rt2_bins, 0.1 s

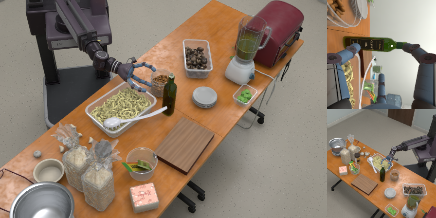R 623 326 930, 55 82 -15, 48 -17 86, 103, tips 0 -60 147, 51 30 147, -52 30 147. Camera 1854 31 2198, -63 19 -75, 22 97 6

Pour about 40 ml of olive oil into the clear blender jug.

0 129 131 128 128 128 128 68 128 128 128 128 128 128 128 128 128
